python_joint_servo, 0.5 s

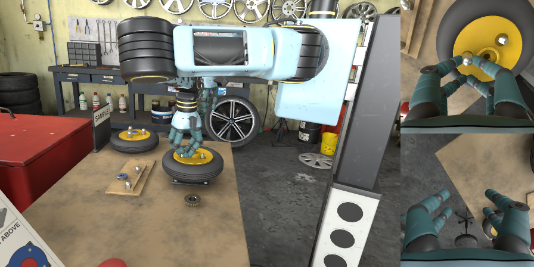R joints 103 47 -108 110 -85 78 153, 445 -166 171, 0 0 -100, 3 100 0, 58, tips 18 -37 131, 19 37 131, -19 37 131, -19 -37 131. L joints 91 50 -108 127 -101 75 -44, 356 146 104, 0 -1 -100, -54 -84 1, 12, tips 19 14 130, 19 -14 131, -19 -7 128, -19 5 128. Torso joints 724. Base. Camera -8 779 426, 42 -84 -34, -88 -46 5
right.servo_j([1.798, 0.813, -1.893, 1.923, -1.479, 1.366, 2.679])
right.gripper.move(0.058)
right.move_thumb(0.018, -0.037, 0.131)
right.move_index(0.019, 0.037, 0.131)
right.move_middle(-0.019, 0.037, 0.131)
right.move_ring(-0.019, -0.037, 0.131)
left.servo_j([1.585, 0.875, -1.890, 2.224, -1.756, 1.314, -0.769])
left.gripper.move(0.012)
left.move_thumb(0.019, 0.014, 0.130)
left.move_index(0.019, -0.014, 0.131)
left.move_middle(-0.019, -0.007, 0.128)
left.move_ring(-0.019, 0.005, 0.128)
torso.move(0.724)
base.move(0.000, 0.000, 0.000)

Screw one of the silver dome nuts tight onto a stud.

right.servo_j([1.800, 0.813, -1.892, 1.924, -1.477, 1.368, 2.679])
right.move_thumb(0.019, -0.038, 0.131)
right.move_index(0.019, 0.038, 0.131)
right.move_middle(-0.019, 0.038, 0.131)
right.move_ring(-0.019, -0.038, 0.131)
left.servo_j([1.660, 0.860, -1.952, 2.153, -1.699, 1.272, -2.154])
left.gripper.move(0.000)
left.move_thumb(0.018, 0.007, 0.129)
left.move_index(0.019, -0.002, 0.126)
left.move_middle(-0.019, -0.005, 0.127)
left.move_ring(-0.019, 0.004, 0.127)
torso.move(0.722)
